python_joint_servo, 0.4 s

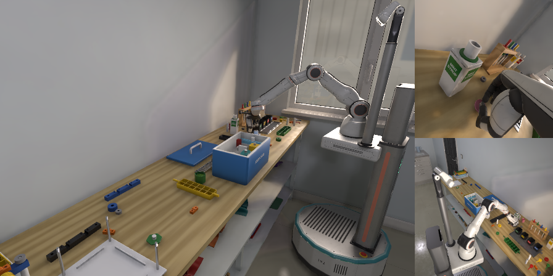R joints -30 48 83 -70 62 97, 721 212 13, 5 -5 -100, 66 -75 7, 0, tips 24 50 154, 26 81 157, 9 62 104, -14 57 93, -31 55 84. Torso joints 568. Base. Camera -332 1808 666, 64 -68 -35, -73 -69 2
arm.servo_j([-0.517, 0.836, 1.456, -1.227, 1.075, 1.698])
arm.gripper.move(0.000)
arm.move_thumb(0.024, 0.050, 0.154)
arm.move_index(0.026, 0.081, 0.157)
arm.move_middle(0.009, 0.062, 0.104)
arm.move_ring(-0.014, 0.057, 0.093)
arm.move_little(-0.031, 0.055, 0.084)
torso.move(0.568)
base.move(0.000, 0.000, 0.000)

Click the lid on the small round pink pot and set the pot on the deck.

arm.servo_j([-0.518, 0.815, 1.460, -1.221, 1.088, 1.677])
arm.move_thumb(0.025, 0.054, 0.153)
arm.move_index(0.027, 0.078, 0.155)
arm.move_middle(0.009, 0.061, 0.097)
arm.move_ring(-0.014, 0.058, 0.086)
arm.move_little(-0.030, 0.057, 0.079)
